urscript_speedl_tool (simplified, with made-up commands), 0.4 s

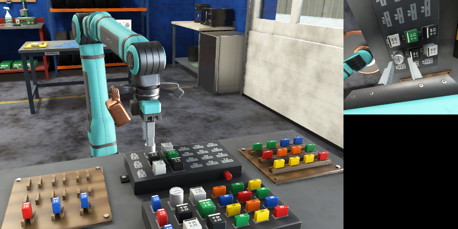R -65 372 789, 0 100 0, 30 0 -95, 37. Camera 460, 0 36 93, 100 0 0

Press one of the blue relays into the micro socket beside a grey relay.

speedl(in_tool([-0.169, 0.142, 0.008, 0.00, 0.00, 0.00]), a=5)
rq_move(169)
